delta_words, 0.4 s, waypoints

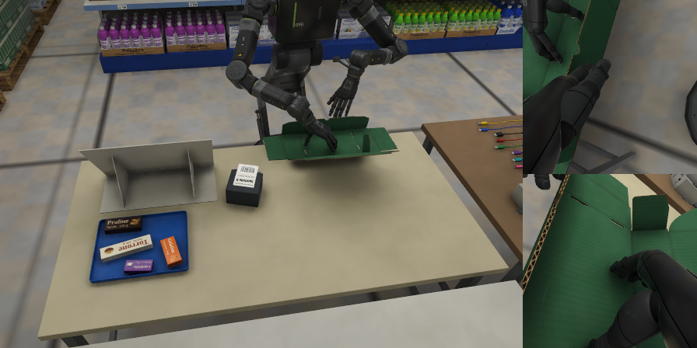R 276 1048 1231, 3 100 -2, 99 -3 -13, 96, tips 16 -11 123, 21 105 124, 3 106 125, -12 107 121, -27 102 104. L 398 993 1455, 13 97 20, 55 -24 80, 28, tips 55 -104 74, 27 -144 97, 4 -151 106, -16 -143 100, -40 -123 85. Base. Camera 1843, 2 71 71, 100 -2 0

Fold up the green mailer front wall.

R left 3 down 12 away 4 tipaway 1 ccw 1 tipleft 2t497499499m503502501r500500500l499502499 L right 6 up 2 near 36 tipaway 3 tipright 2 open 1t500500500i501500500m501497496r497497497l500501500 B500500500
